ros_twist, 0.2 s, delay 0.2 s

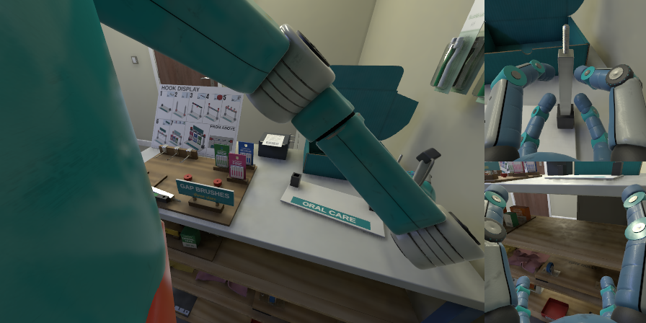R 301 -62 815, 48 88 5, 62 -30 -73, 126, tips 0 -73 123, 72 0 123, 0 72 123, -72 0 123. L 609 171 979, 87 47 -17, 44 -56 70, 32, tips 0 22 122, 23 0 123, 0 -23 123, -23 0 122. Base. Head 57 30. Camera 125 76 1226, 47 73 -50, 84 -54 0

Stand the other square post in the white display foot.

right_twist: {linear: {x: 0.000, y: 0.000, z: 0.000}, angular: {x: 0.00, y: 0.00, z: 0.00}}
right_gripper: {position: 0.126}
right_thumb: {thumb_x: 0.000, thumb_y: 0.000, thumb_z: 0.000}
right_index: {index_x: 0.000, index_y: 0.000, index_z: 0.000}
right_middle: {middle_x: 0.000, middle_y: 0.000, middle_z: 0.000}
right_ring: {ring_x: 0.000, ring_y: 0.000, ring_z: 0.000}
left_twist: {linear: {x: -0.002, y: -0.002, z: 0.003}, angular: {x: 0.00, y: 0.00, z: 0.00}}
left_gripper: {position: 0.036}
left_thumb: {thumb_x: 0.000, thumb_y: 0.005, thumb_z: 0.001}
left_index: {index_x: 0.000, index_y: 0.000, index_z: 0.000}
left_middle: {middle_x: 0.000, middle_y: 0.000, middle_z: 0.000}
left_ring: {ring_x: -0.006, ring_y: 0.000, ring_z: 0.001}
cmd_vel: {linear: {x: 0.000, y: 0.000}, angular: {z: 0.00}}
head: {pan: 0.00, tilt: 0.00}
